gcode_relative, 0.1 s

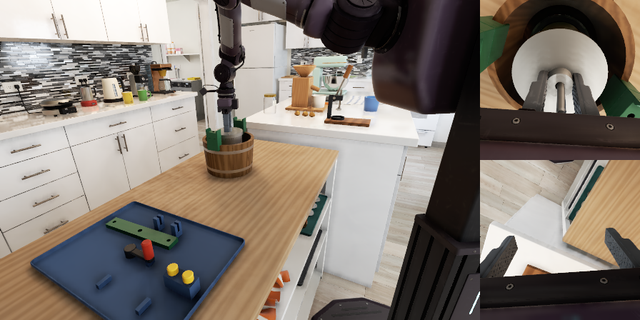R 374 -37 434, 0 0 -100, 0 100 0, 110. L 467 493 180, 0 0 -100, 98 -22 0, 29. Base. Camera -503 495 440, 92 -4 -38, -6 -100 -3

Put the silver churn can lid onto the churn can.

T2 G91 G1 X0.0 Y0.0 Z0.0 A0.0 B0.0 C0.0 S52.0
